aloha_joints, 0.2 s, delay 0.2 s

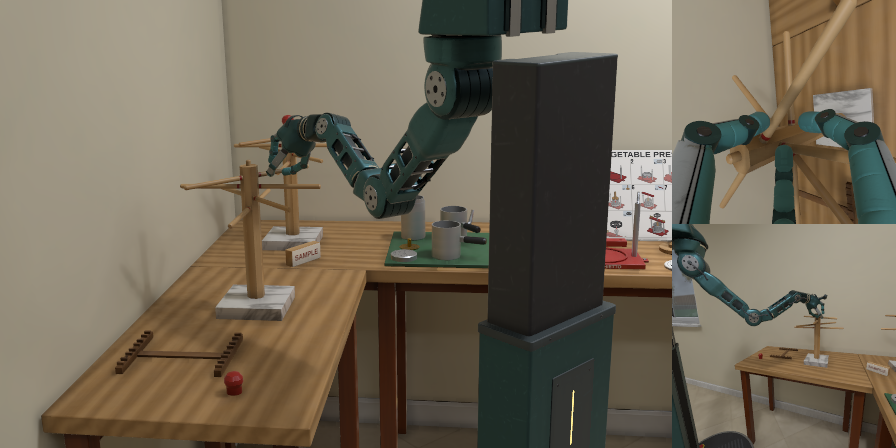R joints 12 39 82 20 -39 168, 766 -84 369, 70 7 -71, -72 6 -69, 32, tips 0 -24 153, 21 12 152, -21 12 153. Torso joints 785. Base. Camera -895 1084 778, 75 -61 -27, -64 -77 -3
[0.201, 0.688, 1.436, 0.352, -0.688, 2.934, 0.22, 0.000, -0.024, 0.153, 0.021, 0.012, 0.152, -0.021, 0.012, 0.153, 0.785, 0.000, 0.000, 0.000]

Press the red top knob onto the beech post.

[0.197, 0.674, 1.476, 0.359, -0.713, 2.909, 0.30, 0.000, -0.032, 0.153, 0.028, 0.016, 0.152, -0.028, 0.016, 0.153, 0.785, 0.000, 0.000, 0.000]
